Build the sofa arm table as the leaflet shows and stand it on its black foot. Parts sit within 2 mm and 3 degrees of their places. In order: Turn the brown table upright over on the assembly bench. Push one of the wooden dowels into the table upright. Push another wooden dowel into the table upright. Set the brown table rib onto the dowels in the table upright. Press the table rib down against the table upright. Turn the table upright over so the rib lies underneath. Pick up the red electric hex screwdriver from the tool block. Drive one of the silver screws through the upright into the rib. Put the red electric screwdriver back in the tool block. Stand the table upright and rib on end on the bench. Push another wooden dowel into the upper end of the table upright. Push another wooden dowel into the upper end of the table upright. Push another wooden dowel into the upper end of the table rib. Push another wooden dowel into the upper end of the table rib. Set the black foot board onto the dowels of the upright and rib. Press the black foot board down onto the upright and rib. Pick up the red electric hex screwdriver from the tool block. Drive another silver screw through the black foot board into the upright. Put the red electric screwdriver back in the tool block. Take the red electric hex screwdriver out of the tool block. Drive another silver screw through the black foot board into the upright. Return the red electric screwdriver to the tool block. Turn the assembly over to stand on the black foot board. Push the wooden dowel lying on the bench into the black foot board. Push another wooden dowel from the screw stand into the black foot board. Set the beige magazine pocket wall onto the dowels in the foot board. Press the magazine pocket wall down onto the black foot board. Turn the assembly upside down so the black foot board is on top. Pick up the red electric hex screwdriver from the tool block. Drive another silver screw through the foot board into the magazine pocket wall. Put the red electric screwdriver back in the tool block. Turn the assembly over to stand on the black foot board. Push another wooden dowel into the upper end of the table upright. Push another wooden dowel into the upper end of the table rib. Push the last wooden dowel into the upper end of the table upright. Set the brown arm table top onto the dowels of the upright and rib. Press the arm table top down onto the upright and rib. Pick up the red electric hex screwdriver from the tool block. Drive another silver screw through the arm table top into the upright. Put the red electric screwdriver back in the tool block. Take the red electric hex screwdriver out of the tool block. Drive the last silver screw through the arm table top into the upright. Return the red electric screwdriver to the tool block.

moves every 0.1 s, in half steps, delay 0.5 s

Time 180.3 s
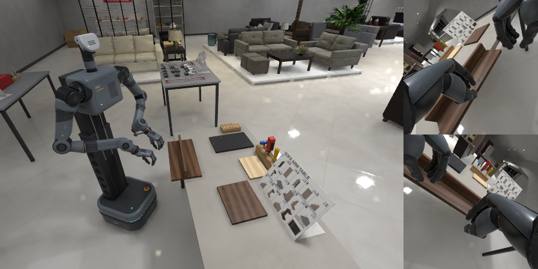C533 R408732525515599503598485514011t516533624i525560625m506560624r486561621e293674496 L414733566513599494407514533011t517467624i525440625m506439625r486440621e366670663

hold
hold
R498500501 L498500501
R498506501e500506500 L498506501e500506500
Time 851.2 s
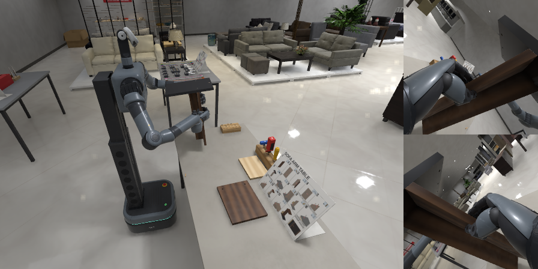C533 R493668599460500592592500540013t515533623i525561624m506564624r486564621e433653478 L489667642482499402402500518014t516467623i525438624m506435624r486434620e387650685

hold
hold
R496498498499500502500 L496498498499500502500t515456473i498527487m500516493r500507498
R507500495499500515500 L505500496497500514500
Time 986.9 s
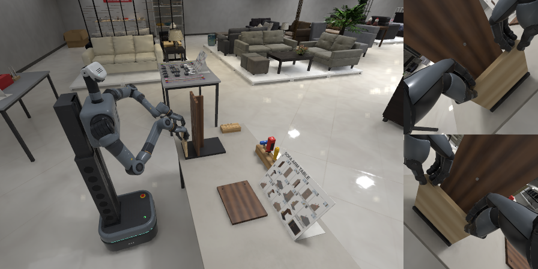C533 R460716573513599508587485547008t517534624i525559624m506559624r486561621e397709484 L452715611515599500401515498009t517467624i525441624m506441624r486440621e348658662

Ri500506502m500505502 L504548504500500508500m500495503
Li500495502
R506546502i501506502m500504502 Li501494502m500493503
Li501493502
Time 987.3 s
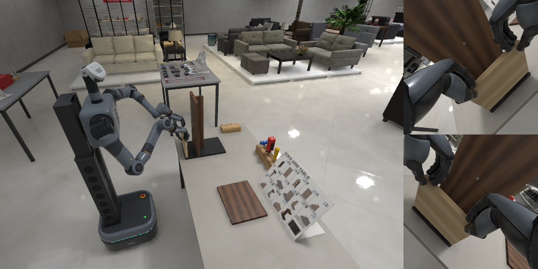C533 R460717573514599509587484547008t517534624i525558624m506559623r486561621e396709484 L452716611516599500401516499008t517467624i525442624m506442624r486440621e348659662

Ri501506502 Lm500492503
Li501492502
Ri501507503m500504503 Lm500492504
Li501492503m500492504
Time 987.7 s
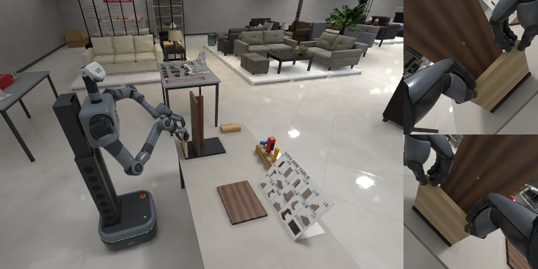C533 R460717573514599509587483547009t517534624i525559624m506560624r486561621e396709484 L452717611516599501401516499008t517467624i524442624m506442624r486440621e348660662

R508548502 L504548504m500492504
R508550502i501508502 L504550504i501492503m500491504
R508552502 L504552504i501491503
R508554502
L504552504
Li501490502
Ri501508502m500503502 L506552504
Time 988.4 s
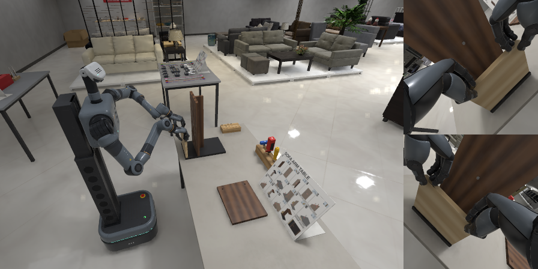C533 R459717573514599509587483547010t517534624i525559625m506561625r486561621e396709484 L452717611517599501401517499009t517467624i525441624m506441624r486440621e348660662

hold
R508550504 L504550504
R508542502 L502542504i501490503
R506530502i501509501 L502532502i501490503
R504520502 L502522502
R502510502m500502501 L500510502i501491502
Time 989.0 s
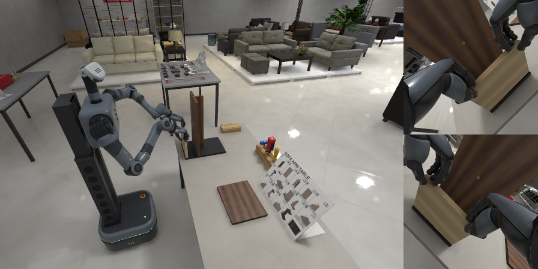C533 R459717573515598509587483547010t517534624i525560625m506561625r486561621e396709484 L452717611517599501401517499010t517467624i525441624m506440624r486440621e348660662

R502496500i500503501m500501501 L500498500m500495503
R500480500i500499500 L500482500i500496500m500496502e504476504
R498460502i499494499m500499500 L500462500i500504499m500498501
R498452496500500504500t500496500i500496499m500501499r500503500 L496452502498498502500t500502500i500506498m500503498r500498500
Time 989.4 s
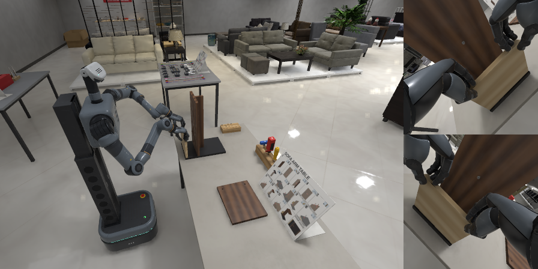C533 R459717573513599508587485547013t517534624i525565625m506562625r486561621e396709484 L451717611515599501401515499012t517467624i525439625m506437625r486440621e348659662

R506472468504508520500t500491500i500503499m500507499r499509500 L482468510490486510500t500508500i500500498m500499497r499492500
R514500440508516536500t500486500i501511499m500513499r499511500 L472488522480474520500t500513500i501492499m500492498r499488500
R518514428510518544500t500485500i501513500m500514500r499512500 L468502526476468524500t500516500i501486500m500487499r499485500
R518516428508518546500r499510500e500500492 L466502526476468524500r499489500
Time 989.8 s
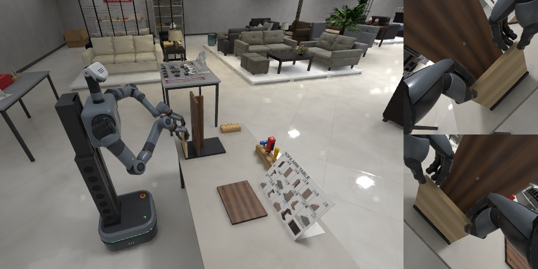C533 R459713573511599506587488547014t517534624i525566626m506563626r486561621e398708486 L452712611513599500401513499018t517467624i525432626m506433628r486440621e348655663

R516516430508520546500e512494478 L464502526476468524500
R514514432508522544500i500502500e514492478 L466502526476466524500
R512514432508522544500e506496490 L466504526476466524500
R510514436508524544500e502498498 L468504524476468524500
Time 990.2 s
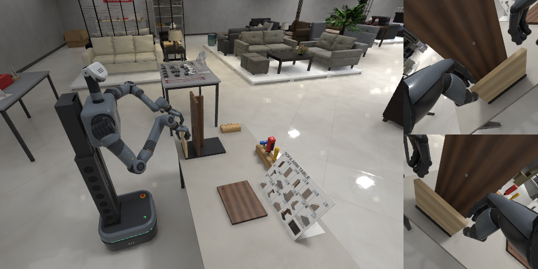C533 R461710565493599510591502540031t517524624i526571625m506571625r485570621e398708487 L447708614504600491401502485029t517476624i526430625m506430625r485431621e346650664

R506516440506524544500e508496484 L468506524476468526500
R504516440506524542500e514490464 L468506524474468526500
R504516442506526540500e512488454 L468506522474470524500
R500516446506528542500e510486452 L470508520476470524500
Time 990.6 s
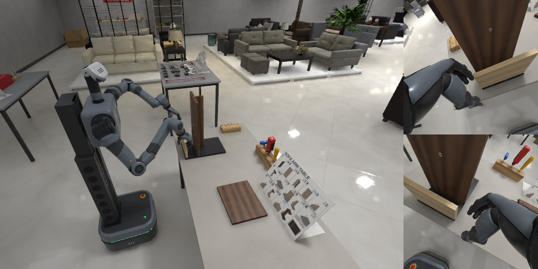C533 R463713550462590520591532527045t517516624i526578625m506578625r485578621e399708484 L439708619491595471410480462046t517484624i526422625m506422625r485422621e341645665

R496516450506528542500e506486452 L470510518476468526500
R494516454504528542500e502486452 L472510518474468526500
R490518456504528540500e498488452 L474512516474470526500
R486518458504528540500e492488452 L472514514474470528500
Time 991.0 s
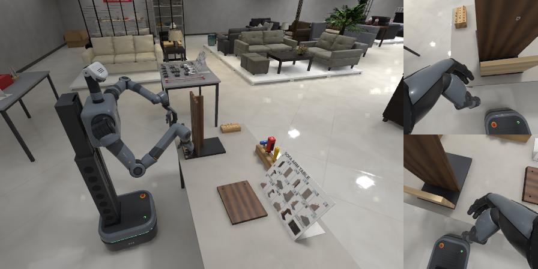C533 R464716535438570536577562512046t517515624i526578625m506578625r485578621e401706477 L430709624483583447430452447046t517485624i526422625m506422625r485422621e335640666

R482516462504528542500e490486452 L474516512474470528500
R480516466504528542500e486486452 L476516510474472526500
R478518470504528540500e482486452 L478518508472470526500
R474516474504530540500e476486450 L478520508470470526500
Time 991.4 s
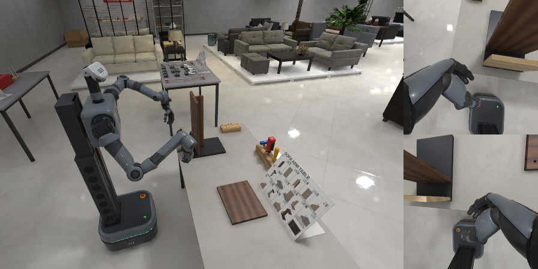C533 R462718527429549551558582502046t517515624i526578625m506578625r485578621e402703469 L425711626483570430451433445046t517485624i526422625m506422625r485422621e334639666

R470516476502528540500e474484450 L480522504470472526500
R466516478502528542500e472482452 L480522502472474526500
R462516482504528542500e468482450 L482524500472474526500
R460518486504528542500e464482454 L484524498470474524500
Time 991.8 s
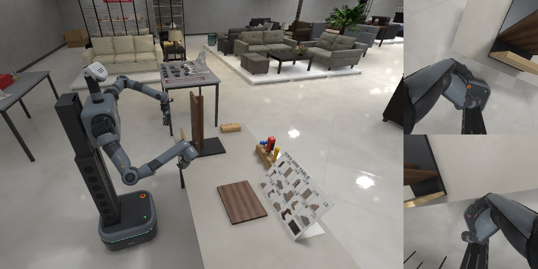C533 R457722519431522569525597495046t517515624i526578625m506578625r485578621e398700456 L419714628490547412483413455046t517485624i526422625m506422625r485422621e332639666

R458518488504528542500e458492468 L484526496468474524500
R456516490504526542500 L484528494466472526500
R454516494504526542500 L486530494466474524500
R452516496504526542500 L488530492466476522500
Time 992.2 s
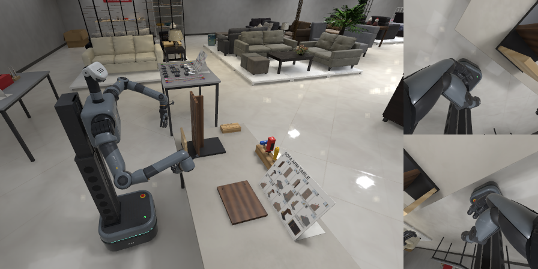C533 R450724515445500584492600495046t517515624i526578625m506578625r485578621e392696445 L415718629503525403509404475046t517485624i526422625m506422625r485422621e332643666

R450516496506524540500 L488530490466476522500
R452514496506524538500 L488530488466476522500
R472508498504514524500 L490530486466476522500
R490504500502504508500 L492528488468478520500e488554488
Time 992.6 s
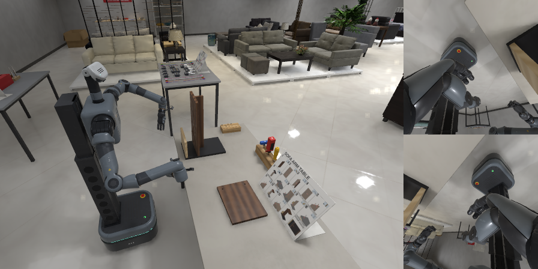C533 R442727513464485592464593501046t517515624i526578625m506578625r485578621e384695440 L413722628518505402527404500046t517485624i526422625m506422625r485422621e333648666

R500502500 L494518492480486512500e486542490
L498506498
hold
hold
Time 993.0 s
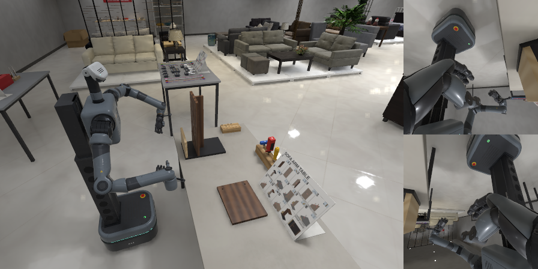C533 R432729513488474596439578514046t517515624i526578625m506578625r485578621e369697438 L411729625539482410541416535046t517485624i526422625m506422625r485422621e333658664

hold
R500492500e500494500 L500494500e502494500
R500480500e500482500 L500480500498500500500e502482500
R500468500e500468500 L500466500e500468500
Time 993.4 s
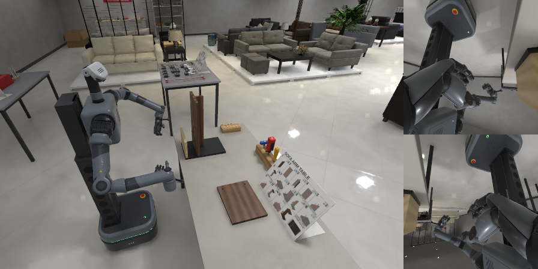C533 R432730513488474596439578514046t517515624i526578625m506578625r485578621e369697438 L411731625546476414543421545046t517485624i526422625m506422625r485422621e331663663

R500456500e500460498 L498454500e498458500
R500448500e500456498 L498448500e496452502
R500450500e500456498 L500452500e498454502
R500456500e500458500 L500458500e500458500
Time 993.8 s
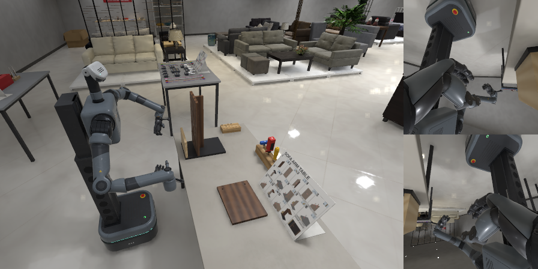C533 R433728513488474596439578514046t517515624i526578625m506578625r485578621e369697438 L411730624546476414543422545046t517485624i526422625m506422625r485422621e331663663

R500462500e500460500 L500462500e502460500
R500462500e500460500 L500460500e500460500
R500462500e500460500 L500462500e500462500
R500460500e500460500 L500460500e500462500
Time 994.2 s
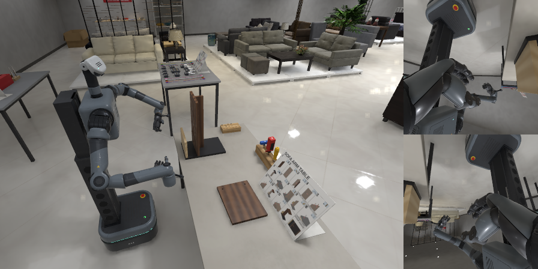C533 R433718513488474596439578514046t517515624i526578625m506578625r485578621e369688437 L410719624546476415543422545046t517485624i526422625m506422625r485422621e331654663

R500460500e500460500 L500460500e500460500
R500462500e500462502 L500462500e500462500
R500464500e500462502 L500464500e500462500
R500470500e500462502 L500470500e502466498
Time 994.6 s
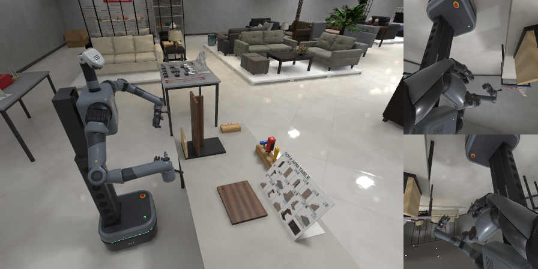C533 R433709513488474596439578514046t517515624i526578625m506578625r485578621e369679437 L411710624546476415543422545046t517485624i526422625m506422625r485422621e331645663

R498482500e502472504 L500482500e504478498
hold
hold
hold
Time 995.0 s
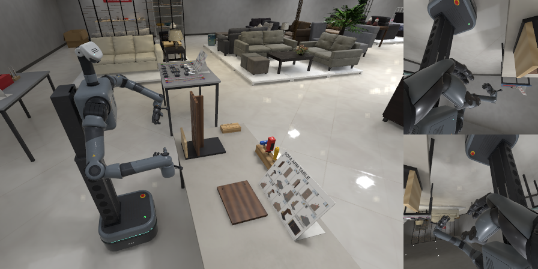C533 R433701513488474596439578514046t517515624i526578625m506578625r485578621e369671437 L411702624546476415543422545046t517485624i526422625m506422625r485422621e331636663

hold
hold
B501500503
B506500513
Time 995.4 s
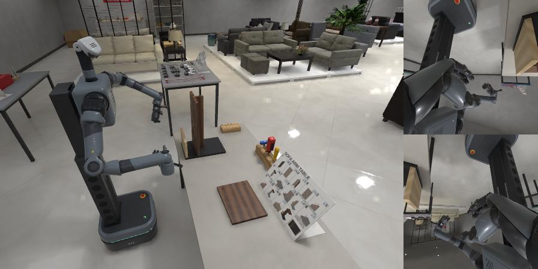C533 R432698513488474596439578514046t517515624i526578625m506578625r485578621e369665438 L410699625546476415543422545046t517485624i526422625m506422625r485422621e331631663

B513500529
R504500504 B520501545
L502502506 B525501557
R504500506 L500502506500500500500 B528502564
B531502568
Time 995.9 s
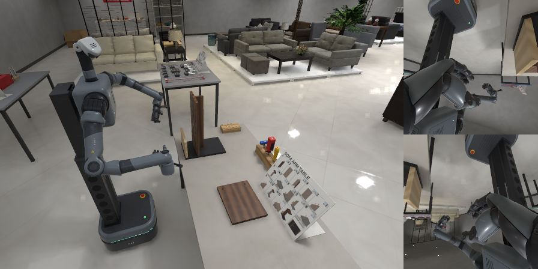C533 R433697513488474596439578514046t517515624i526578625m506578625r485578621e371665439 L410699625546476415542422546046t517485624i526422625m506422625r485422621e331631663

B532502569
B530502565
B527502559
B522501549
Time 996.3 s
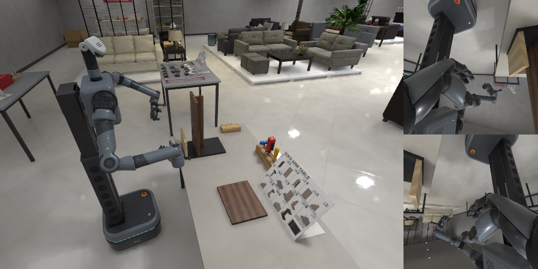C533 R444697532474474593437578505046t517515624i526578625m506578625r485578621e396665451 L405699639558476422536422551046t517485624i526422625m506422625r485422621e319631665

L499498497 B517501535
R498498495 B511501522
B505500506
L502498496 B504500489
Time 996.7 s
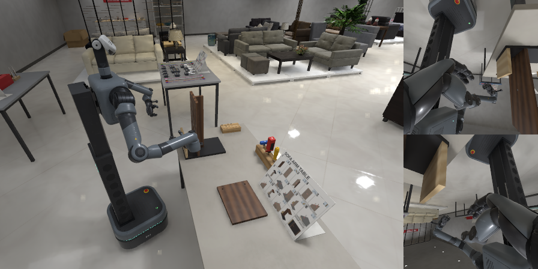C533 R453697558457474587437578493046t517515624i526578625m506578625r485578621e418665466 L395699656571476434525422557046t517485624i526422625m506422625r485422621e308631666

B509500474
R502500496 L504500500 B517500460
B523499447
R507504503 L509502504 B527499436
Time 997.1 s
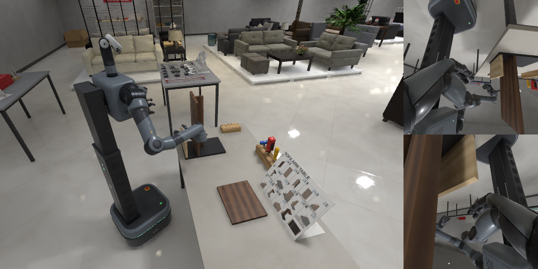C533 R457697576447474581439578485046t517515624i526578625m506578625r485578621e433665480 L387699666579476444518422559046t517485624i526422625m506422625r485422621e300631665

L506500500500502500500 B529498429
B530498427
B531498427
B529498432
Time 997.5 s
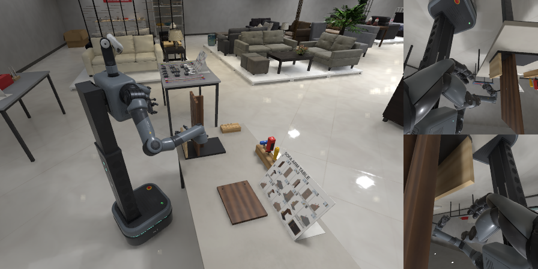C533 R460697571453474584438578490046t517515624i526578625m506578625r485578621e431665478 L398698666575476438522421558046t517485624i526422625m506422625r485422621e310631671

B526498439
B521499450
B516499464
L494498500 B510499479
